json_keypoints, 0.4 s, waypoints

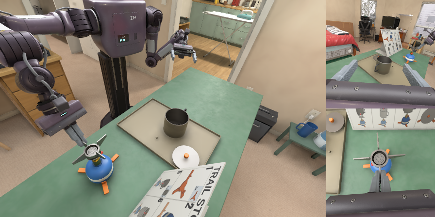R 548 -450 166, 44 12 -89, 28 -96 0, 2. L 430 154 247, 75 -65 -14, -65 -76 6, 110. Base. Camera 897 -468 575, -50 54 -67, 67 73 9
{"right": {"points": [495.8, -464.6, 272.5, 545.0, -439.3, 165.5, 551.1, -460.3, 165.5]}, "left": {"points": [341.0, 232.3, 263.9, 388.1, 104.8, 251.1, 472.8, 203.2, 243.3]}, "base": [0.0, 0.0, 0.000]}

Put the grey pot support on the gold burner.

{"right": {"points": [495.6, -464.7, 262.2, 545.2, -440.1, 155.3, 550.9, -459.6, 155.4]}, "left": {"points": [341.0, 232.2, 263.6, 388.1, 104.8, 251.1, 472.8, 203.1, 243.3]}, "base": [0.0, 0.1, 0.000]}
